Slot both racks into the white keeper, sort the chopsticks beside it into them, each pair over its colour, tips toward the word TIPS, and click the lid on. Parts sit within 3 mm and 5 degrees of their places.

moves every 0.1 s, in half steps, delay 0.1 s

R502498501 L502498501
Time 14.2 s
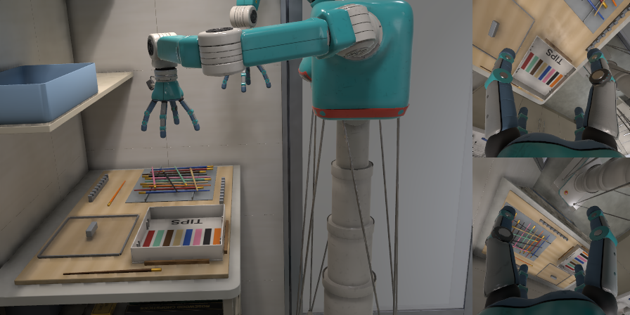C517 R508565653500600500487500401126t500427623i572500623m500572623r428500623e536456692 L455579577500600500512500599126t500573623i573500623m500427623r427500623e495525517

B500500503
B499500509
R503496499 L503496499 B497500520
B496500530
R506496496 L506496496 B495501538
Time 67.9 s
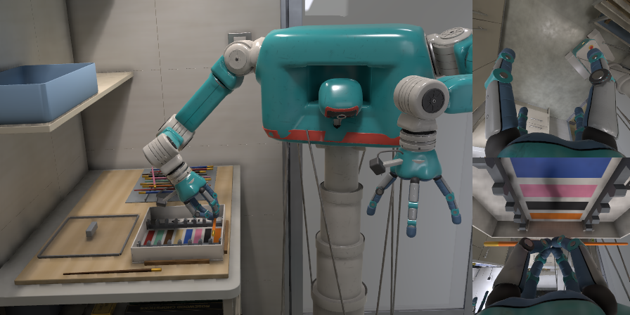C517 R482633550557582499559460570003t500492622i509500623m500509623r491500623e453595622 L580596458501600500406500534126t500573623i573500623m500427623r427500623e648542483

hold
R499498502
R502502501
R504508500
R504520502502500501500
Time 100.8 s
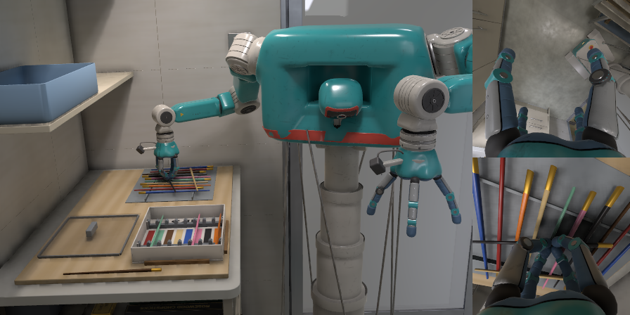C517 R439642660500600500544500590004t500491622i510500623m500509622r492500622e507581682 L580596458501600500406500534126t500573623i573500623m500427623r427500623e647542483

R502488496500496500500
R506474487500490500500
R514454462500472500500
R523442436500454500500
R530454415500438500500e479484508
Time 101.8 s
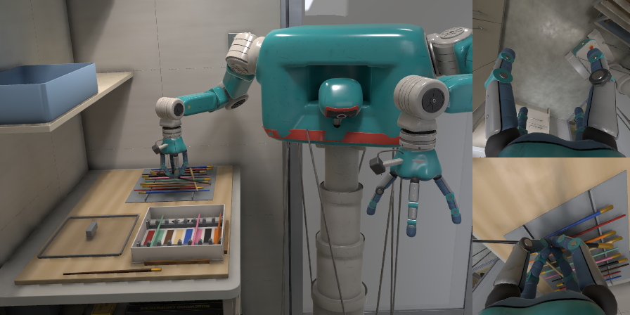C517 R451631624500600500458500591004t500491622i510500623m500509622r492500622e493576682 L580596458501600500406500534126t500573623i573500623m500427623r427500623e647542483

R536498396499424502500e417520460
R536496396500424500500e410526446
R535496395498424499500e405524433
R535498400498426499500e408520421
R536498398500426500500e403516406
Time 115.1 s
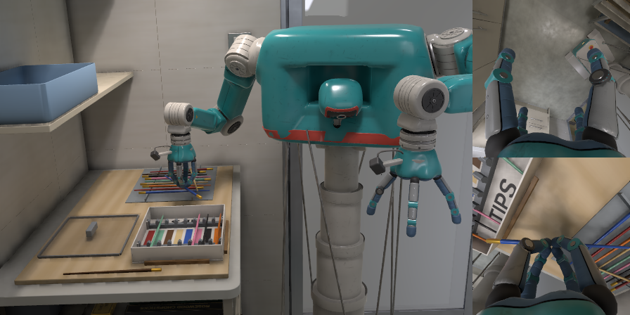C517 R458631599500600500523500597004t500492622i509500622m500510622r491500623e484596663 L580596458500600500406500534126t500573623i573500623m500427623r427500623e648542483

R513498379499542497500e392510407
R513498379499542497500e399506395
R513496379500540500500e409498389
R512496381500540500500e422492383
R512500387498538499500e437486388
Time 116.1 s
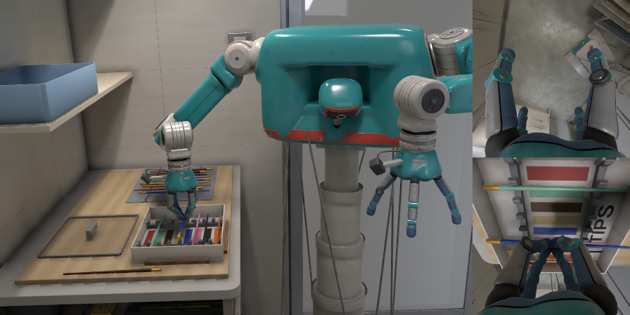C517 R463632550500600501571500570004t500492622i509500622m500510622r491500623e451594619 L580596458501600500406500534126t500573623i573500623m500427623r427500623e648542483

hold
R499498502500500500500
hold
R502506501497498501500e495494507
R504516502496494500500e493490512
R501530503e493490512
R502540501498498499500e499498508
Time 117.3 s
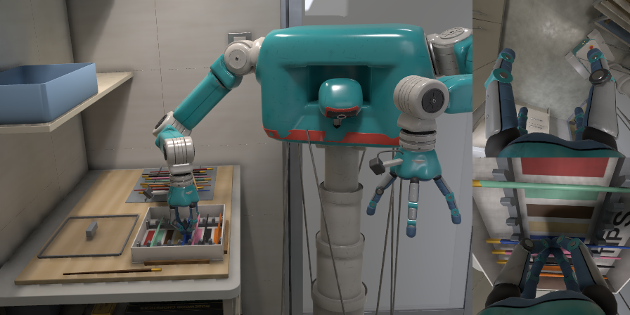C517 R463642550500600498569501572004t500492622i509500622m500510622r491500623e451593622 L580596458501600500406500534126t500573623i573500623m500427623r427500623e647542483

Rt500494501i506500501m500505501r494500501
Rt500495501r494500501
Ri503500500r497500500
Ri501500500m500501500
hold
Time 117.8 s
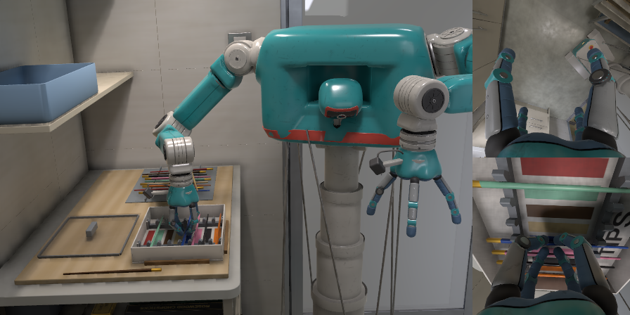C517 R463642550500600498569501572016t500485623i514500623m500514623r486500623e451593622 L580596458501600500406500534126t500573623i573500623m500427623r427500623e647542483

hold
R500486500
R501472503t500498500i502500500m500502500r498500500
R499452513
R496436529500498500500m500502500r498500500e472464520
R492434558500496500500e461440549
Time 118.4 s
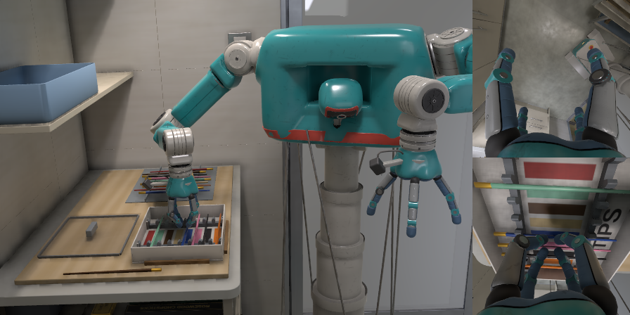C517 R463635551500600498569502572019t500484623i516500623m500516623r484500623e449591622 L580596458501600500406500534126t500573623i573500623m500427623r427500623e647542483

R488444584502496501500
R482466601503496499500
R480486607501496498500
R480496607500496500500
R483498606502496501500
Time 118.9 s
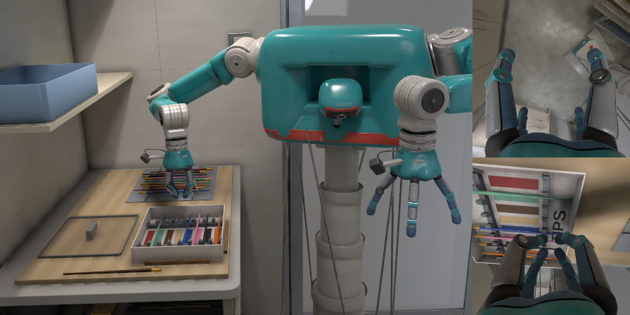C517 R458625578500600498566501575020t500483623i516500623m500516623r484500623e445570650 L580596458501600500406500534126t500573623i573500623m500427623r427500623e647542483

R487500610502496501500e549440608
R491500612502496501500e571456607
R495498611502496501500e584460602
R497498612502496501500e592454594
R500500611502496501500e613474586
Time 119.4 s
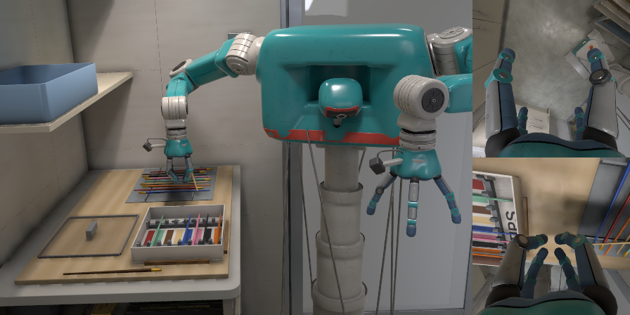C517 R455625605500600499563501578020t500483623i516500623m500516623r484500623e459559673 L580596458501600500406500534126t500573623i573500623m500427623r427500623e647542483

R502500612502496501500e635494576
R505498609502496501500e652520557
R509498604501494503500e668550529
R512506603e671566502
R516516609500496500500e655560480
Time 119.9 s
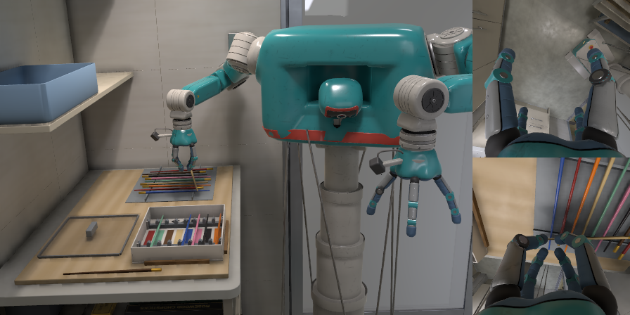C517 R457626637499600500560501580020t500483623i516500623m500516623r484500623e506564690 L580596458501600500406500534126t500573623i573500623m500427623r427500623e647542483

R515534607500494500500e623544473
R510550592502494501500e584534471
R505546563502496501500e548530475
R503530534e526524481
R501514513502498501500e511514490
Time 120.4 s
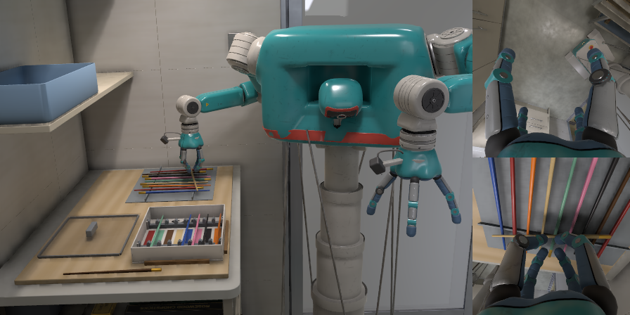C517 R460635658500600500557500582020t500483623i516500623m500516623r484500623e527572685 L580596458501600500406500534126t500573623i573500623m500427623r427500623e647542483

R500504504
hold
hold
R501508498500502500500e504514491
R501518498e507524483
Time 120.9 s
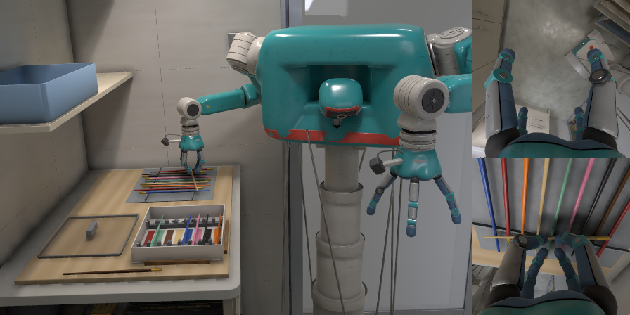C517 R460637659500600500556500583020t500483623i516500623m500516623r484500623e528574683 L580596458501600500406500534126t500573623i573500623m500427623r427500623e647542483

R500522500500502500500e506528481
R500522500e505524483
R502514501e503516488
hold
hold
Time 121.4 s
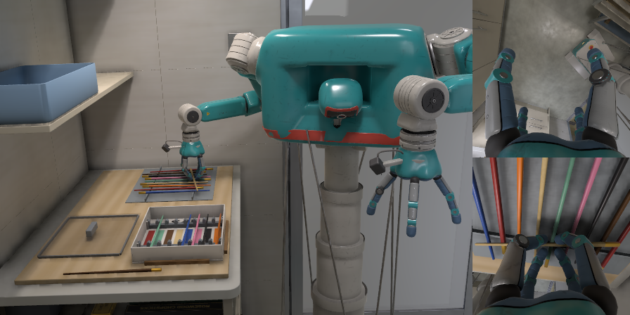C517 R461642659500600500557500582020t500483623i516500623m500516623r484500623e530579679 L580596458501600500406500534126t500573623i573500623m500427623r427500623e647542483

Rt500504500i496500500m500496500r504500500
Rt500505500i495500500m500495500r505500500
Rt500505500i495500500
Rt500505500i495500500m500495500r505500500
Rt500505500i495500500m500495500r505500500
Rt500505500i497500500m500495500r505500500
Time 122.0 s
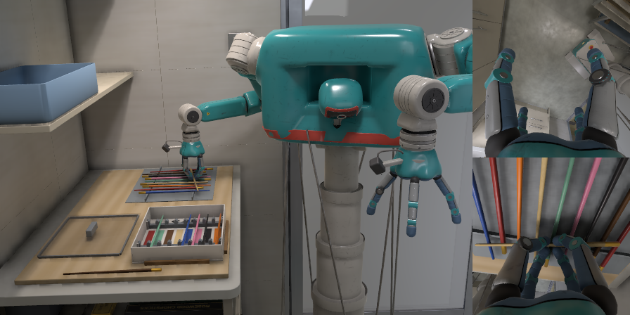C517 R461642659500600500557500582009t500489623i512500624m500512623r488500624e530580679 L580596458501600500406500534126t500573623i573500623m500427623r427500623e647542483

Rt500502498i495500497m500496497r505500497
Rt500505496i491500494m500491494r509500494
hold
hold
Rt500505497i490500495m500491495r509500495
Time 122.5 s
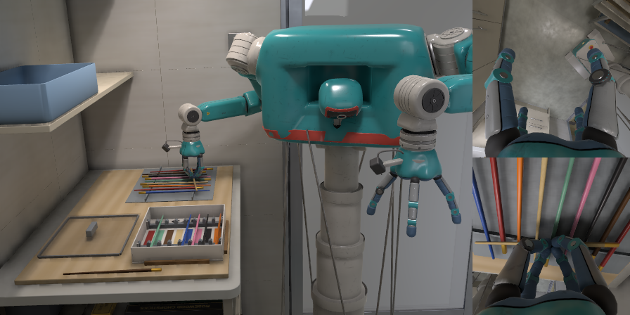C517 R461642659500600500557500582004t500492622i510500623m500509622r491500622e530579679 L580596458501600500406500534126t500573623i573500623m500427623r427500623e648542483

Rt500506497i489500494m500490495
Rt500507496i487500493m500489493r511500493
R498498499
R498486495500496500500e501510492
R499472487500488500500e502518486
R500452461500468500500e494524484
R499442436500450500500e474512500
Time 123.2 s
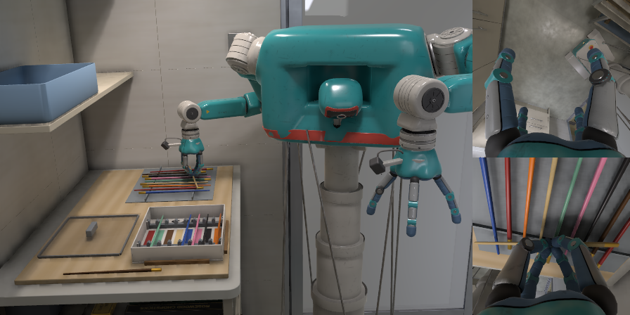C517 R461636654500600500548500588004t500492622i510500623m500509622r491500622e529583677 L580596458501600500406500534126t500573623i573500623m500427623r427500623e647542483

R497454416500434500500e451502512
R497478405500424500500e434498517
R497492401500422500500e417498514
R497496401500422500500e408506506
R499498402498422499500e403514493
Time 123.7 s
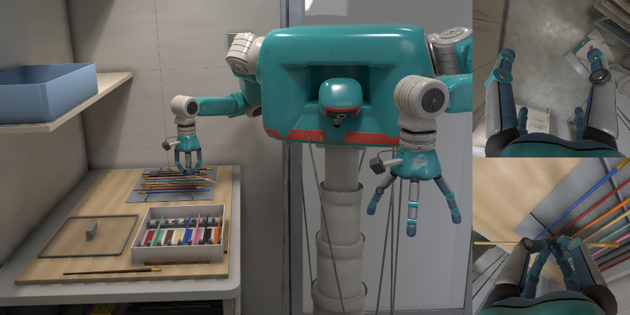C517 R459630629500600501480499598004t500492622i510500623m500509622r491500622e510583680 L580596458500600500406500534126t500573623i573500623m500427623r427500623e648542483

R497498401498422499500e392514482
R497496401500422500500e370496478
R496498403500422500500e361486468
R499498402498420499500e362482451
R499498402498420499500e365478435
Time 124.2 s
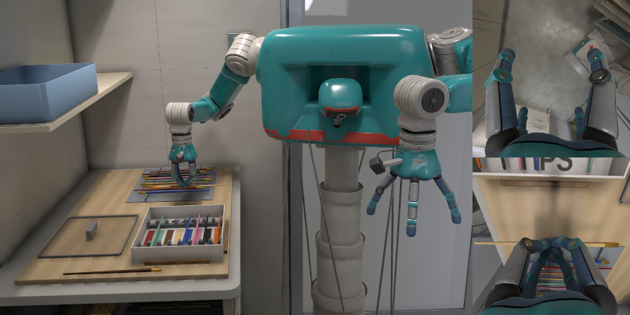C517 R458631604500600501424499564004t500492622i510500623m500509622r491500622e483583674 L580596458500600500406500534126t500573623i573500623m500427623r427500623e648542483

R498498403498422499500
R496498403500424500500
R497496401500422500500
R496496403498422499500e437504399
R496496403498422499500e452508399
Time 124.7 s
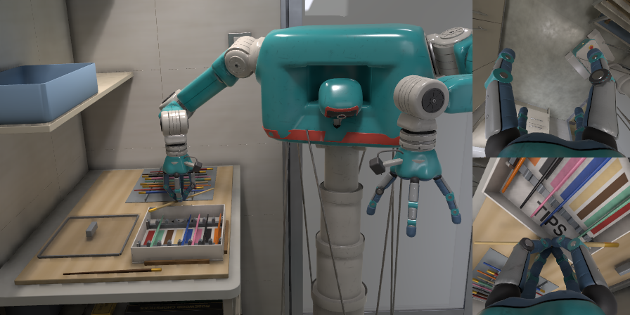C517 R457631577500600501400500495004t500492622i510500623m500509622r491500622e452581651 L580596458501600500406500534126t500573623i573500623m500427623r427500623e648542483

R498498403500422500500e459506397
R499500408499426502500e469502401
R498502419497434501500e479500417
R498504445498456499500e491502446
R500506474498478499500
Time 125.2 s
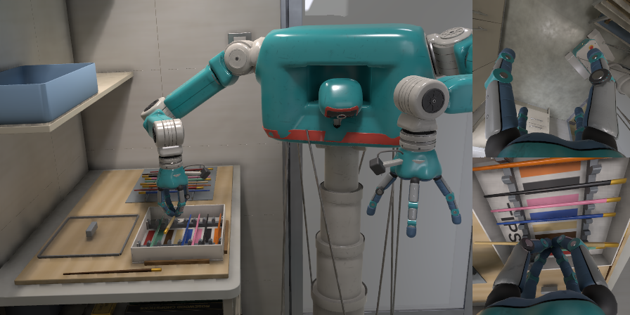C517 R456632552500600501426501433004t500492622i510500623m500509622r491500622e442582622 L580596458501600500406500534126t500573623i573500623m500427623r427500623e648542483

R502504490500490500500
R501500498
hold
hold
hold
hold
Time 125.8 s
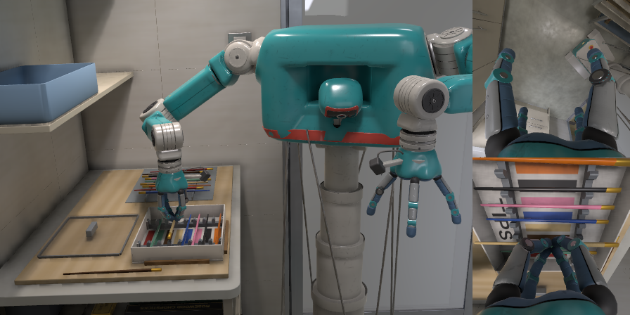C517 R456632550500600501429501430004t500492622i510500623m500509622r491500622e442582620 L580596458501600500406500534126t500573623i573500623m500427623r427500623e647542483

hold
R501496503
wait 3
R500502500498500499500
R500510500
R500520500
R501528503
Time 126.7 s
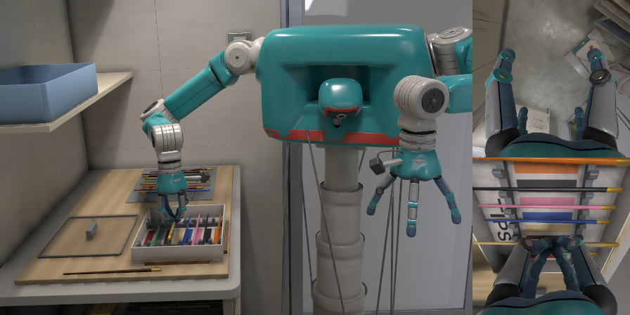C517 R456635550500600501429501430004t500492622i510500623m500509622r491500622e443583621 L580596458501600500406500534126t500573623i573500623m500427623r427500623e647542483

R499532502
R502532501
R502524501
R500512500i488500493m500489494r511500494
Rt500504498i492500495m500492496r507500496
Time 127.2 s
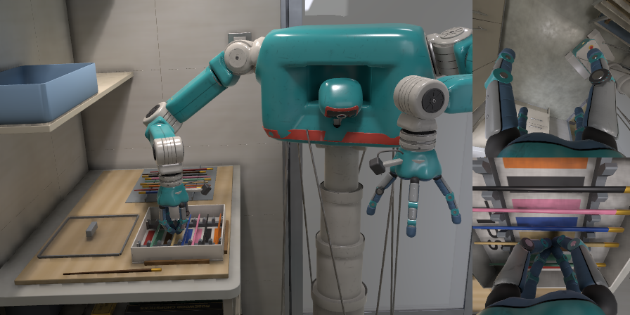C517 R456642550500600501429501430004t500492622i510500623m500509622r491500622e444585621 L580596458501600500406500534126t500573623i573500623m500427623r427500623e647542483

Rt500498500i499500498m500500499r500500499
Rt500494501i504500500m500504501r495500501
Rt500494501i505500501m500505501r494500501
Rt500494501m500505501
Rt500498501
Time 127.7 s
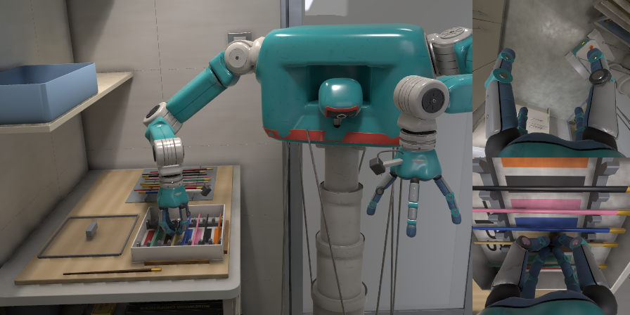C517 R456643550500600501429501430014t500486623i513500623m500513623r487500623e444585621 L580596458501600500406500534126t500573623i573500623m500427623r427500623e647542483

Ri501500500m500501500
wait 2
R500486511500504500500t500498499i502500500m500502500r498500500
R497470527500512500500e497492527
R492454560500532500500i502500500e498480560
R486446592500550500500t500499500e501466592
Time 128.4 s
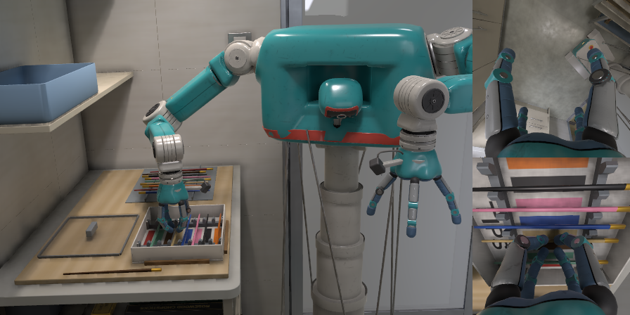C517 R456639554500600500424501435018t500484623i516500623m500516623r484500623e444583628 L580596458501600501406500534126t500573623i573500623m500427623r427500623e647542483

R484460613500560500500m500501500e513460615
R482482621500566500500e533464625
R482494623500568500500e550466626
R481498625501568498500e567466623
R480500627501568498500e581468616
